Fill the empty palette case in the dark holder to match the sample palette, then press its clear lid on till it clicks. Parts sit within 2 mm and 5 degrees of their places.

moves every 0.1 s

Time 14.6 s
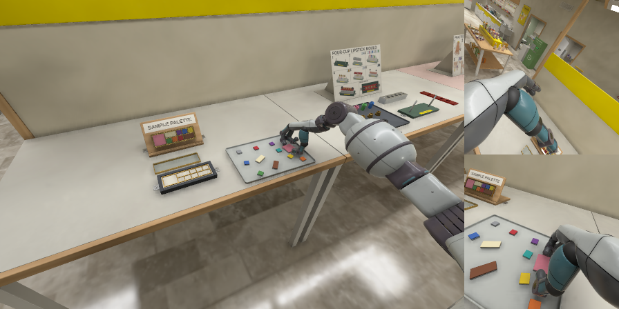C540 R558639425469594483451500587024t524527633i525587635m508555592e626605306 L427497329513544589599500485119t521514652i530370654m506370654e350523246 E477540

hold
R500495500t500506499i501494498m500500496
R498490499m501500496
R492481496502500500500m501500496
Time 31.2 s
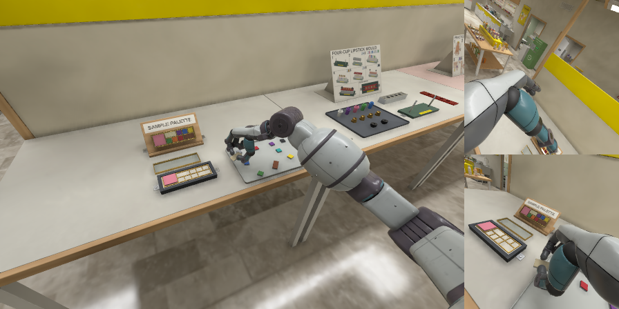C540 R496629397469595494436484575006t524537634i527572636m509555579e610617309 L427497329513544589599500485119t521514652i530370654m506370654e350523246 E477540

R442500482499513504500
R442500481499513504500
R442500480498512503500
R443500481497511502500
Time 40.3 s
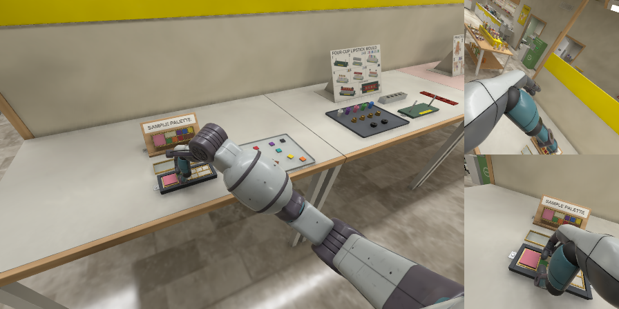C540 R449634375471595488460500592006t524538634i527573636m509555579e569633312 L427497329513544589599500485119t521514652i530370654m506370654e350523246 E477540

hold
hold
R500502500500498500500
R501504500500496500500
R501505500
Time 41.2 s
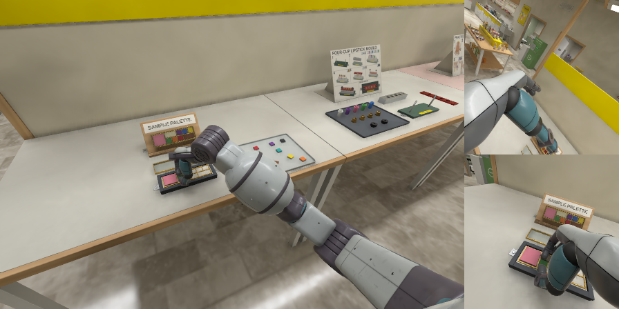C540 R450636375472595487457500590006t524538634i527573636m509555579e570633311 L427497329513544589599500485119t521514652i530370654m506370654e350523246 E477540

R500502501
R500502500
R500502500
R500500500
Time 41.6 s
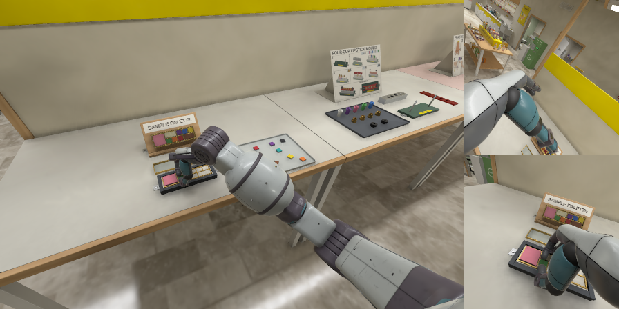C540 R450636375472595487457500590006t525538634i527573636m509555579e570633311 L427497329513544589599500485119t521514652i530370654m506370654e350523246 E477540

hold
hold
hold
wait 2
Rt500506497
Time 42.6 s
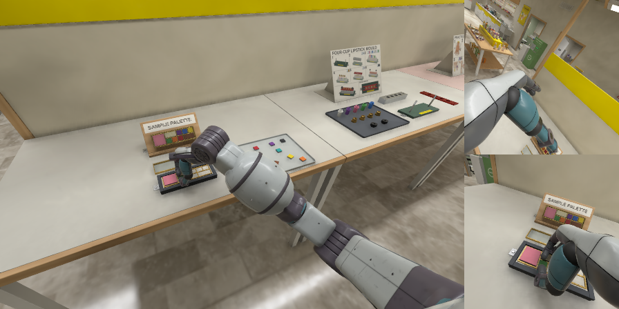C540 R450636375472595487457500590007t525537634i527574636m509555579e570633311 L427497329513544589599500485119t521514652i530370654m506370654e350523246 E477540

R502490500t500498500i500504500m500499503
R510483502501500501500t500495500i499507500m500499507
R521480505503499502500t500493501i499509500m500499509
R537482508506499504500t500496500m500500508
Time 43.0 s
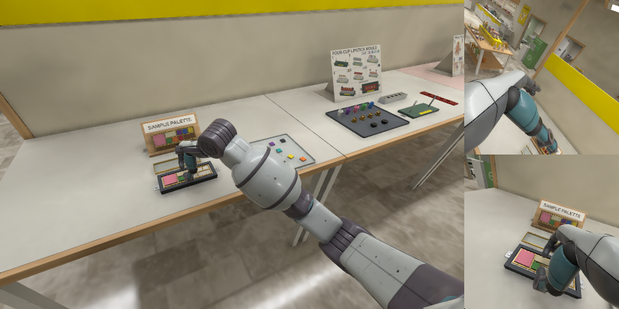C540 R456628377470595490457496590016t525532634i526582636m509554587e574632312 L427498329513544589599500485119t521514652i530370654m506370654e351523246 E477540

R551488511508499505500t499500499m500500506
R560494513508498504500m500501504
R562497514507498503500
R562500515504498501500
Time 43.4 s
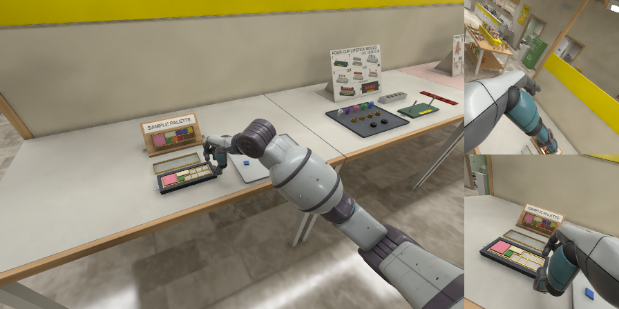C540 R480626383465594500455484588016t524533633i526584636m509555592e596629305 L427497329513544589599500485119t521514652i530370654m506370654e350523246 E477540

R562501516502498499500
R562501516m500500501
R561501515500499498500
R561501515500498498500
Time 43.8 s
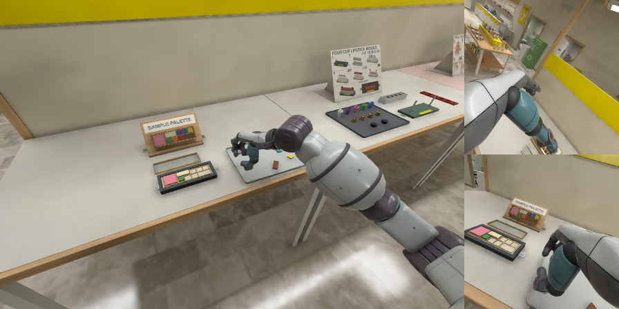C540 R506626390467594500453483587016t524533633i526584636m509555593e618620299 L427497329513544589599500485119t521514652i530370654m506370654e350523246 E477540

R562500516500498498500
R562500516500498498500
R561500516499498498500
R561500515499498498500
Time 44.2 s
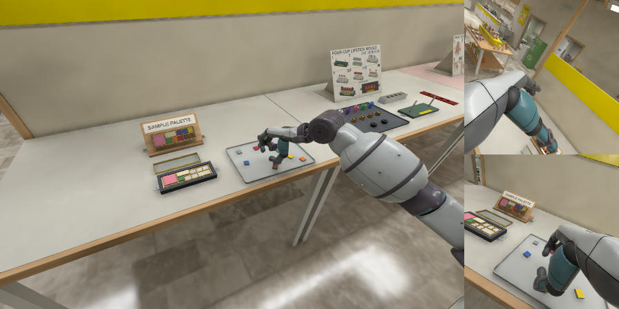C540 R532626397470595499450485585016t524533633i526584636m509555593e634608293 L427497329513544589599500485119t521514652i530370654m506370654e350523246 E477540

R562500515499498498500
R562502516497499498500
R560503516495499498500
R555507515491499499500
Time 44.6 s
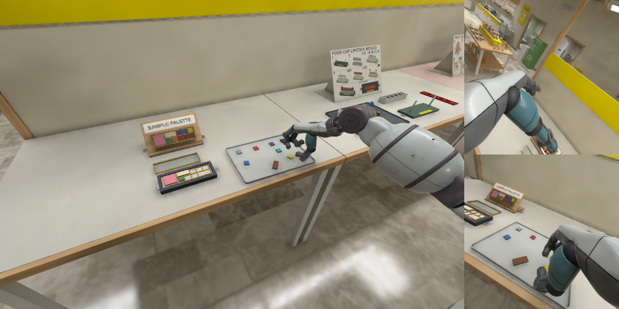C540 R558627404472596494447490584016t524533633i526584636m509555593e644598289 L427497329513544589599500485119t521514652i530370654m506370654e350523246 E477540

R547512514489499500500
R532517510491499500500
R518519506495500500500
R507514502497500499500
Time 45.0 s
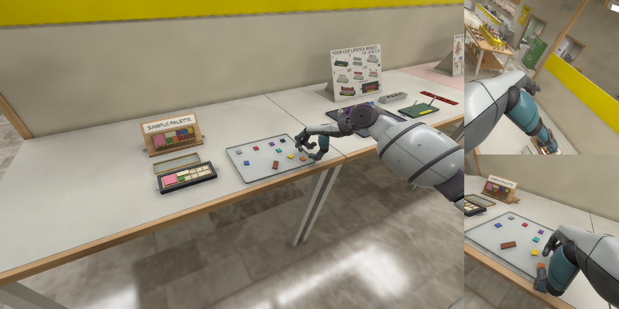C540 R570634407471594483447499585016t524533633i526584636m509555593e644596291 L427498329513544589599500485119t521514652i530370654m506370654e350523246 E477540

R502506500499500499500
R500501500
hold
hold
R497507501t500501500i500498499
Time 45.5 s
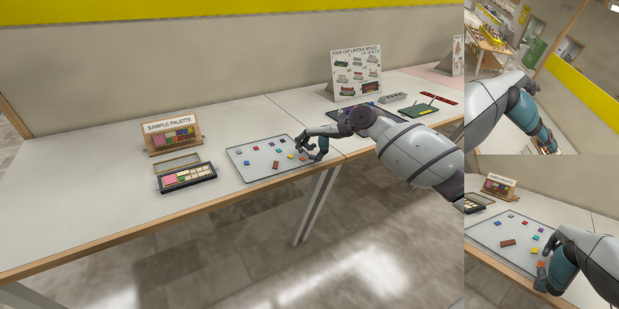C540 R571634407472594483447500585016t524533633i526584636m509555593e644596291 L427497329513544589599500485119t521514652i530370654m506370654e350523246 E477540

R495513502500501500500t500505500i500494499
R494514502i500495500
R496509502i500495500
R497505500i500495500
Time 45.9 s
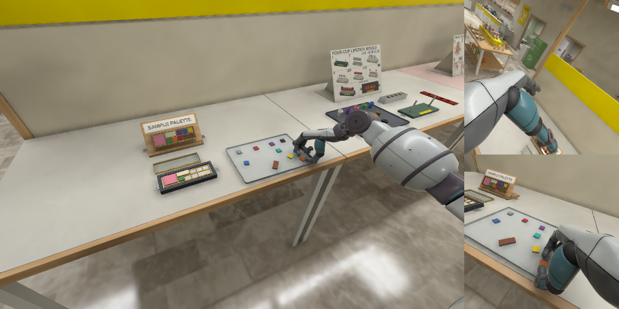C540 R569639408472594483447500585009t524537633i526578635m509555593e642599292 L427497329513544589599500485119t521514652i530370654m506370654e350523246 E477540

Rt500501500i500495500
Rt500502500i500495500
Rt500503500i500495500
Rt500500499i500499499
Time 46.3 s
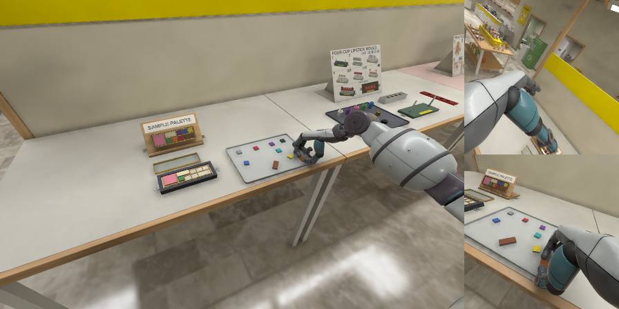C540 R568640408472594483447500585006t524538634i527574636m509555593e642599292 L427497329513544589599500485119t521514652i530370654m506370654e350523246 E477540

Rt501502498i501497498m500500498
R500500500t501504498i501496497m500499496
R500495500t501505498
R499490500t501507498i501494498m500500496
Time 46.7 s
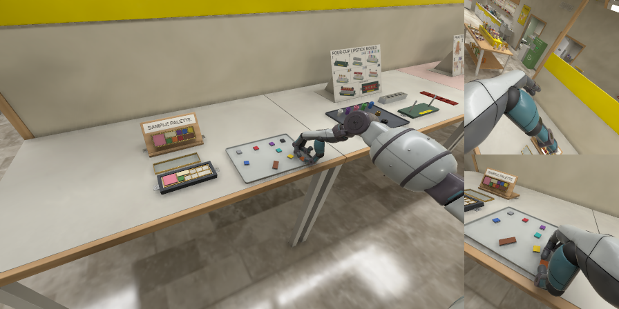C540 R568639407472594483447500585006t524538633i527573635m509554590e642599292 L427497329513544589599500485119t521514652i530370654m506370654e350523246 E477540

R493482498501500500500m500500496
R484478496503500500500m500500496
R469478491507501500500i501494497m500500496
R456484487509501500500
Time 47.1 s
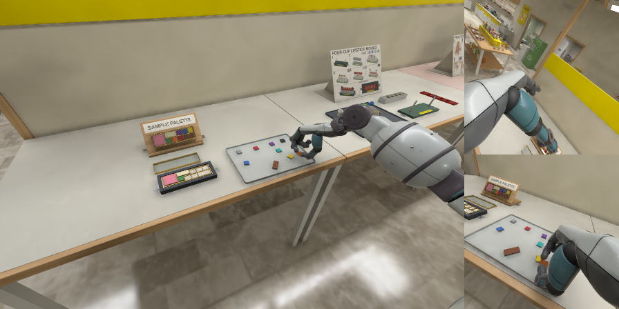C540 R561631406472595488448496585005t524538633i527574636m509554585e643597291 L427497329513544589599500485119t521514652i530370654m506370654e350523246 E477540

R447491484509502501500m500500496
R443496485508502502500
R442499485505502502500m500500497e480525504
R442499485502502502500m500501498
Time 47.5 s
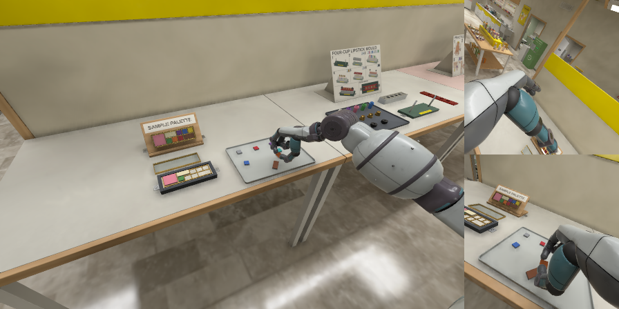C540 R538628400470595499450486586005t524538633i527574636m509554581e638604292 L427497329513544589599500485119t521514652i530370654m506370654e350523246 E477540

R442500485501502503500
R442500486500502503500
R443500486500502502500
R443499486500502502500
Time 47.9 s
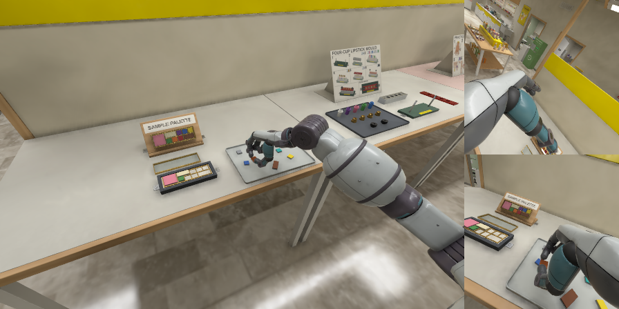C540 R514628393467594500454484587006t524538633i527574636m509555579e625615297 L427498329513544589599500485119t521514652i530370654m506370654e350523246 E477540

R442500485500502502500
R442500485499502502500
R443500485499502502500
R443499485499502502500
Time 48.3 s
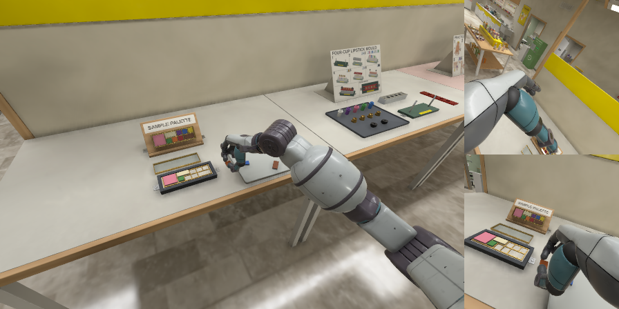C540 R489629387465594499457484589006t524538633i527574636m509555579e607626302 L427498329513544589599500485119t521514652i530370654m506370654e350523246 E477540

R442500486498502501500
R443501487496502500500
R447503488493502498500
R453505490492501496500
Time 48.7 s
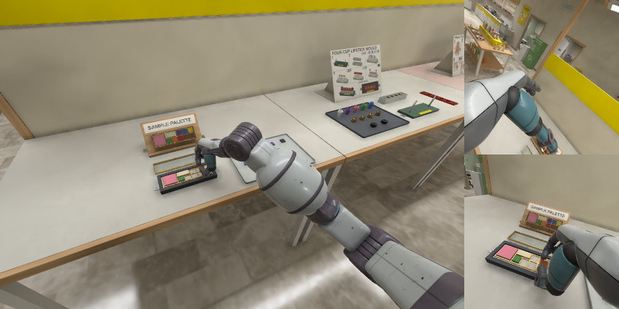C540 R465629380465593494459490591006t524538633i527574636m509555579e586632308 L427498329513544589599500485119t521514652i530370654m506370654e350523246 E477540

R465509493493501495500
R478512495494501496500
R490509497
R498504499
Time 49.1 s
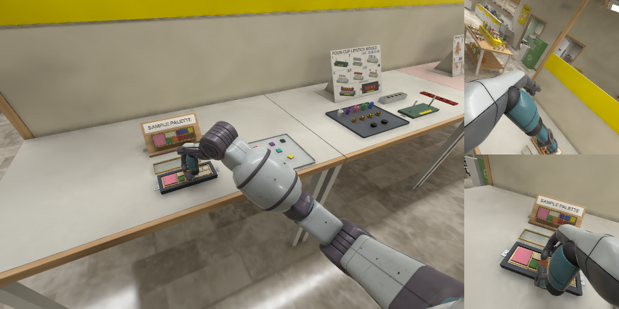C540 R455633378470594487460500592006t524538633i527574636m509555579e574633311 L427498329513544589599500485119t521514652i530370654m506370654e351523246 E477540

R501501500
hold
hold
hold
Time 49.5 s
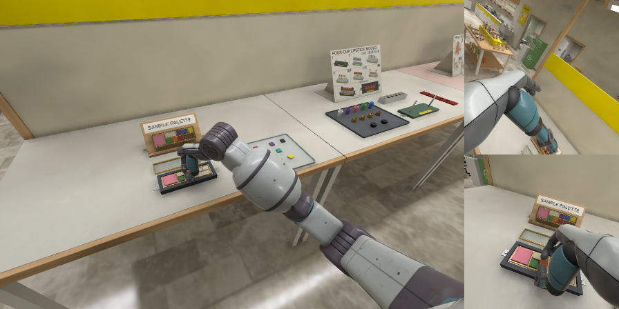C540 R455634378470594487460500592006t524538633i527574636m509555579e574633311 L427498329513544589599500485119t521514652i530370654m506370654e350523246 E477540

R500502500500501500500
R500505500500503500500
R500505500
R500504500
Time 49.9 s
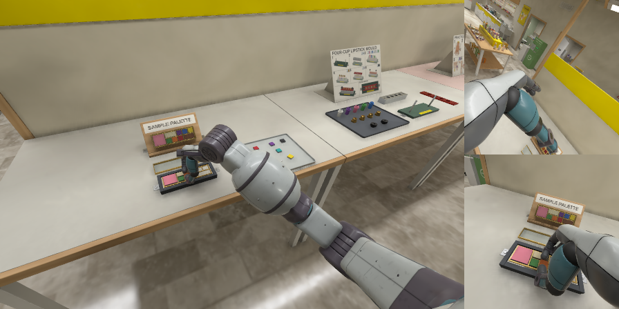C540 R455635378469594488463500593006t524538633i527574636m509555579e573634310 L427498329513544589599500485119t521514652i530370654m506370654e350523246 E477540

R500503500
R500504500
R500503500
R500502500
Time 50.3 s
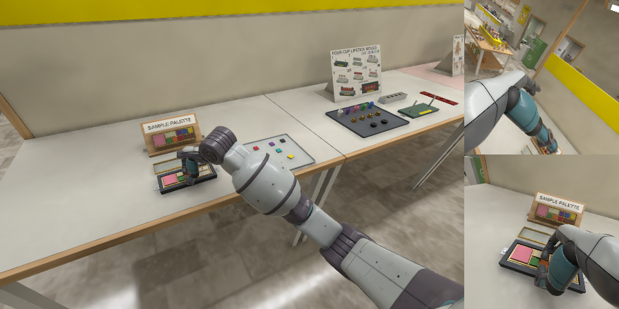C540 R455636378469594488463500593006t524538634i527573636m509555579e574634309 L427498329513544589599500485119t521514652i530370654m506370654e350523246 E477540

R500502500
hold
R500500500
hold
hold
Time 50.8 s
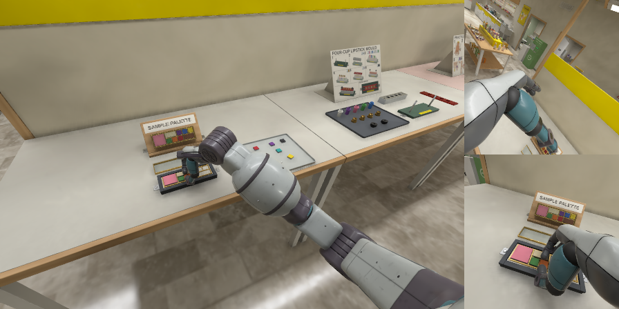C540 R455636378469594488463500593006t524538634i527573636m509555579e574634309 L427498329513544589599500485119t521514652i530370654m506370654e350523246 E477540

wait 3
Rt500504498i500496498
R500499500t500501500i500499500
Rt500499500i500501500
R500499500
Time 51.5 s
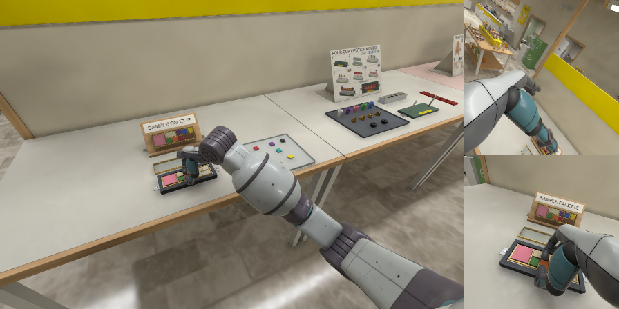C540 R455636378469594488463500593006t524538634i527573636m509555579e574634309 L427498329513544589599500485119t521514652i530370654m506370654e350523246 E477540

R500496500t500498500i500502500
R502490501t500496500i499506500m500499505
R508483505501500500500t500494500i499508500m500500507
R516479509503500501500i499508500m500500507
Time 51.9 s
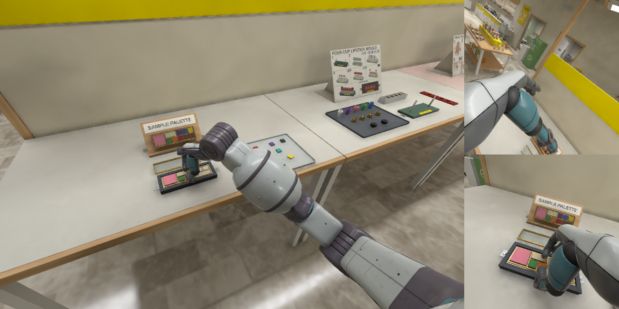C540 R456632379469594488463499593013t524534634i526579636m509554584e574633311 L427498329513544589599500485119t521514652i530370654m506370654e350523246 E477540

R529481516506499504500t500498500m500500507
R541487522509499506500t500501500m500500506
R550494527509499505500
R552498529507498503500m500500502
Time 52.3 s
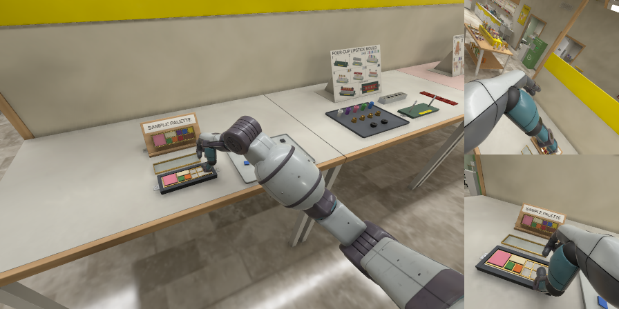C540 R471626388464593498462487591016t524533634i526584636m509555592e588630308 L427498329513544589599500485119t521514652i530370654m506370654e350523246 E477540

R552501531504498501500
R551502532502499500500
R550501532501499499500
R550500531501498499500m500500501
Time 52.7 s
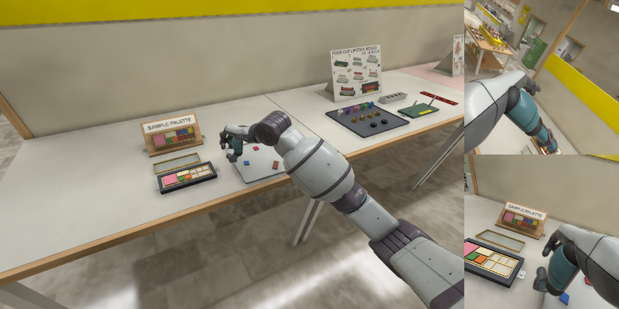C540 R493626401463593501460483590016t524533634i526584636m509554592e604624307 L427498329513544589599500485119t521514652i530370654m506370654e350523246 E477540

R551500531501498499500
R552500531501499499500
R551500530501499499500
R551500531500499498500
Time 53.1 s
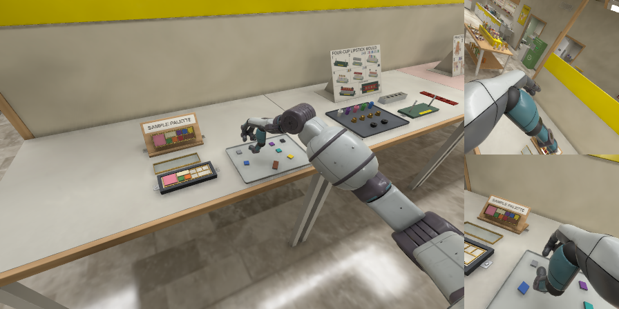C540 R515626415465594502457482589016t524533634i526584636m509554593e614616307 L427498329513544589599500485119t521514652i530370654m506370654e350523246 E477540

R550501531497498498500
R550502532495499498500
R545507529491499498500
R538512525488499498500
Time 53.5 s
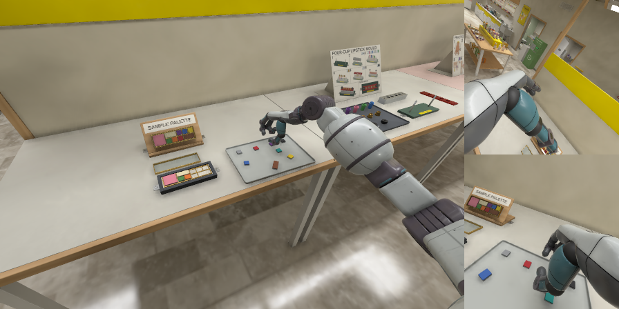C540 R535628428467594494455490589016t524533634i526584636m509554593e618608311 L427498329513544589599500485119t521514652i530370654m506370654e350523246 E477540

R525517518490500499500
R513519510494500499500
R504514503
R501506500
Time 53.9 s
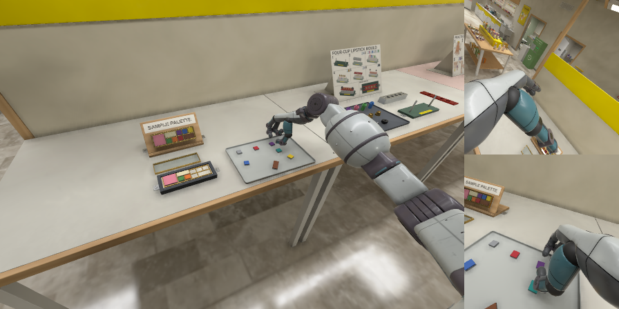C540 R543634432468593484454500589016t524533634i526584636m509554593e614606315 L427498329513544589599500485119t521514652i530370654m506370654e350523246 E477540

hold
hold
hold
hold
R497507501t500503500i500496500
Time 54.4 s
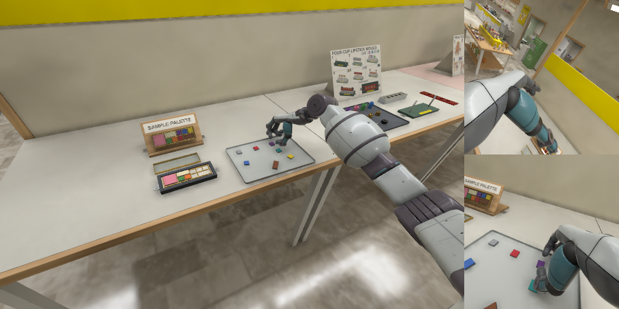C540 R543635432469594484454500589016t524533634i526584636m509554593e614606315 L427498329513544589599500485119t521514652i530370654m506370654e350523246 E477540

R494513502t500505500i500494500
R494514502i501494500
R496508502i501494500
R498504501i501494500
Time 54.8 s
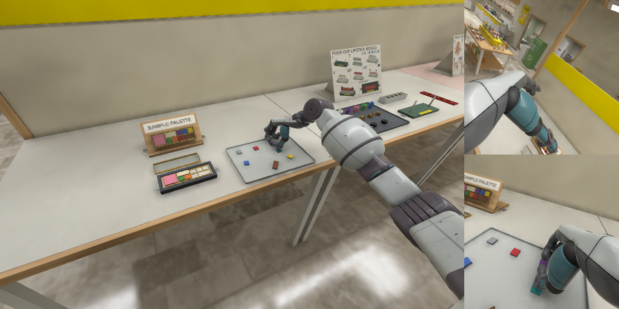C540 R540639433468594484454500589008t524538634i526577636m509554593e612608315 L427498329513544589599500485119t521514652i530370654m506370654e350523246 E477540

Rt500501500i501494500
Rt500502500i501494500
Rt500500499i500499499
Rt500502498i500498498m500500498
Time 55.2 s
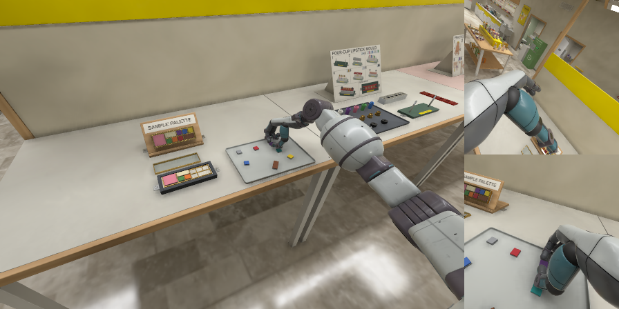C540 R540640433468594484454500589006t524537634i527573637m509554593e612608316 L427498329513544589599500485119t521514652i530370654m506370654e350523246 E477540

Rt501505497i501496497m500499496
R500499500i501495497
R500495499t501507498i501493497m500500496
R499490499m500500496
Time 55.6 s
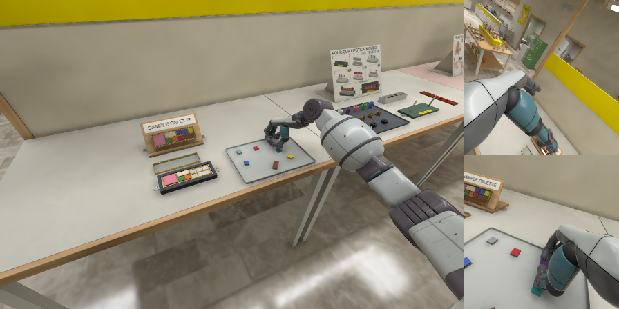C540 R540639433469594484454500589006t524537633i527573636m509554589e612608316 L427498329513544589599500485119t521514652i530370654m506370654e350523246 E477540

R494482496501501501500m500500496
R486476492503501501500i501494497m500500496
R472478483509500501500
R459483475513500502500m500500496
